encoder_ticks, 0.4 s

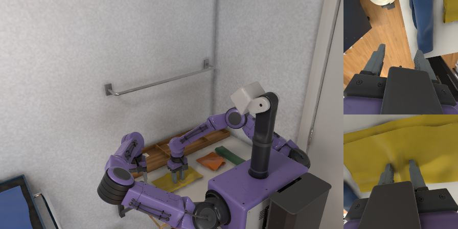R joints 125 -14 28 76 -4 -60 56, 529 8 14, -1 0 -100, 1 -100 0, 35. L joints 141 50 42 107 -34 -93 43, 482 263 152, 0 0 -100, -42 -91 0, 64. Torso joints 679. Base. Camera -462 694 1001, 74 -49 -45, -57 -82 -3
3468,1890,2368,2913,2005,1367,2681,35,3652,2617,2525,3261,1659,990,2542,64,679,0,0,2048

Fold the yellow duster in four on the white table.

3465,1889,2367,2913,2004,1372,2681,31,3650,2616,2526,3259,1659,989,2541,64,679,0,0,2048
